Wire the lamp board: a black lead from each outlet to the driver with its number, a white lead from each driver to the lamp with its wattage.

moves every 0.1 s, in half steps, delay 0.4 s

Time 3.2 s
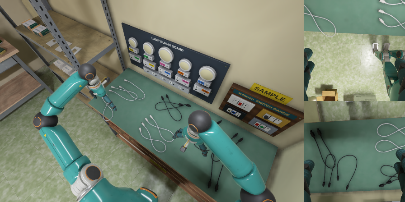C556 R528671313500600500420500560126t500425646i512574647m488574647e571646262 L422671374500600499579499439126t500575645i512426647m488426647e368646336

B522533501
B522533501
B521531500
B519528500
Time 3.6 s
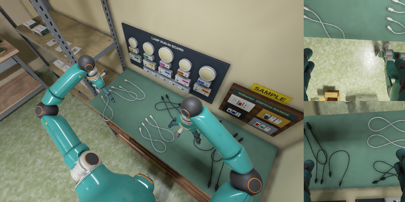C556 R523671329500600500420500560126t500425646i512574647m488574647e565646277 L417671390500600499579499439126t500575645i512426647m488426647e363646351

B517524500
B513518500
B508512500
B504506500
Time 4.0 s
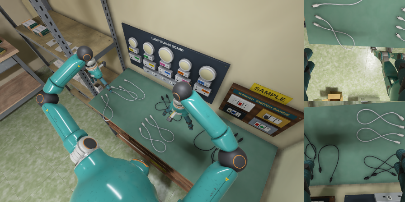C556 R517671345500600500420500560126t500425646i512574647m488574647e560646293 L411671406500600499579499439126t500575645i512426647m488426647e357646367

hold
hold
hold
hold
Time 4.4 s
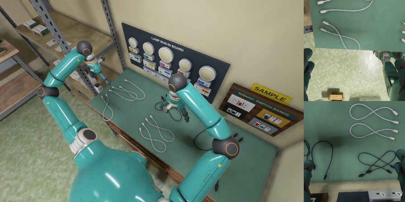C556 R515671352500600499420501560126t500425646i512574647m488574647e558646300 L409671413500600499579499439126t500575645i512426647m488426647e355646373

hold
L508504499494492498500t500494500i500506500m500506500
L519508493490482493500t500488500i500512500m500512500
L527514492487476491500t500489500i500512500m500512500
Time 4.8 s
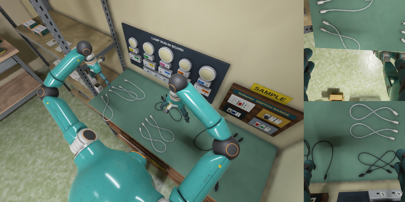C556 R515671351500600500420500560126t500425646i512574647m488574647e558645300 L409671412500600499579499439126t500575645i512426647m488426647e355646373

L531516490483472489500t500490500i500511500m500511500
L537520490483470487500t500493500i500511500m500511500
L541520489483468487500t500494500i500511500m500511500
L545522489483468489500t500495500i500511500m500511500
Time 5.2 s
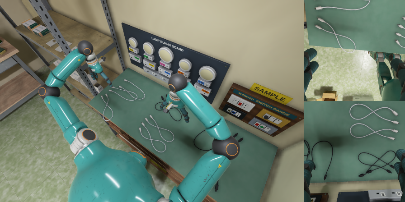C556 R515671351500600500420500560126t500425646i512574647m488574647e558645300 L413673411505600493586492449111t500565646i512437647m488437647e356648375

L547524489485468489500t500494500i500511500m500511500
L549526489487468489500t500493500i500511500m500511500
L551526489485468489500t500492500i500511500m500511500
L553526490485468489500t500491500i500512500m500512500
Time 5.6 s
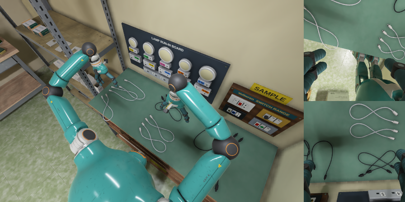C556 R515671351500600500420500560126t500425646i512574647m488574647e558645300 L422677408517597482594479473090t500556646i512450647m488450647e358652378

L555528492487466489500t500491500i500512500m500512500
L555528492487466489500t500491500i500512500m500512500
L555530492487466491500t500491500i500512500m500512500
L557530494487466491500t500489500i500506500m500506500
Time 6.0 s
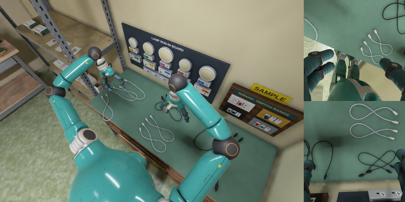C556 R515671351500600500420500560126t500425646i512574647m488574647e558645300 L433683406529593477595470500067t500547646i512463647m488463647e359655379

L559530494487466491500t500488500i500505500m500505500e511514511
L561530494486466493500t500487500
L562530496486466493500t500497499i500504499m500504499
L562532496484466493500t500491497i500509498m500509498
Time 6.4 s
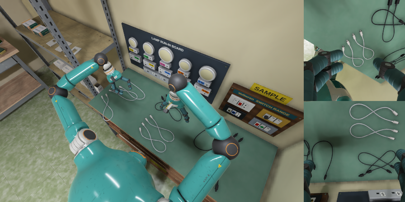C556 R515671351500600500420500560126t500425646i512574647m488574647e558645300 L446689404542588476589465528043t500536646i512476647m488476647e360659381

L562534498484466495500t500496499i500502499m500502499
L562534498484466497500t500490498i500504499m500504499
L564532498484466495500t500500501i500496501m500496501
L564534500484466495500
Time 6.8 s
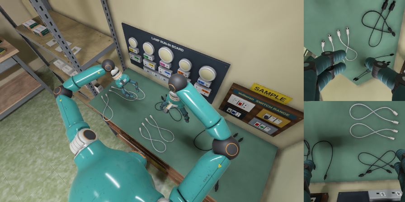C556 R515671351500600500420500560126t500425646i512574647m488574647e558646300 L460696402552583479577466554028t500526645i512481646m488481646e364664384

L564534502482468497500
L564534502482468497500
L566534504482468497500
L566536506480468497500
